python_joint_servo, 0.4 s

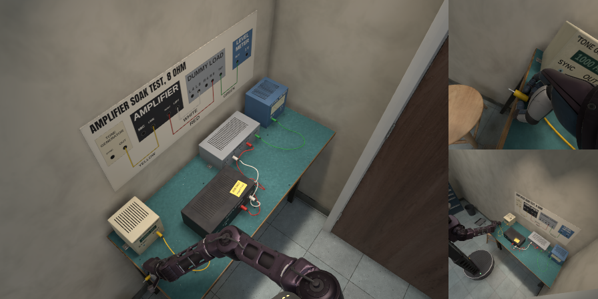R joints 63 9 -110 56 30 -33 100, 587 22 -1, 2 26 -97, 100 -7 0, 11, tips 14 23 90, 14 56 91, 6 37 62, -8 34 56, -18 32 50. Torso joints 780. Base. Camera 119 108 1234, 41 -47 -78, -77 -64 -2
arm.servo_j([1.095, 0.163, -1.922, 0.974, 0.526, -0.578, 1.752])
arm.gripper.move(0.011)
arm.move_thumb(0.014, 0.023, 0.090)
arm.move_index(0.014, 0.056, 0.091)
arm.move_middle(0.006, 0.037, 0.062)
arm.move_ring(-0.008, 0.034, 0.056)
arm.move_little(-0.018, 0.032, 0.050)
torso.move(0.780)
base.move(0.000, 0.000, 0.000)

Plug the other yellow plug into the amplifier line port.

arm.gripper.move(0.002)
arm.move_thumb(0.014, 0.028, 0.090)
arm.move_index(0.016, 0.048, 0.091)
